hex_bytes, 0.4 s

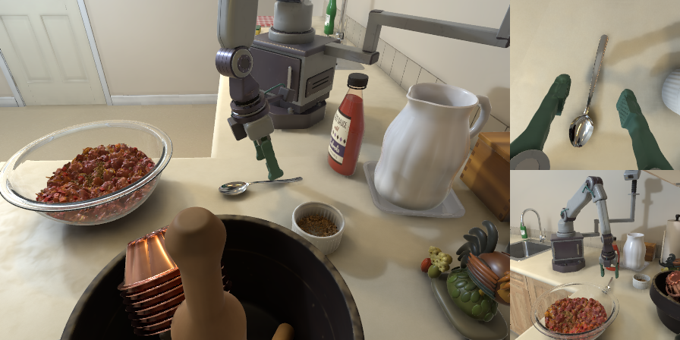R 29 369 534, 28 96 8, 31 -1 -95, 59. Camera 432, 0 59 81, 100 -1 0

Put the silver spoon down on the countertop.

7C680059D8147F7806678
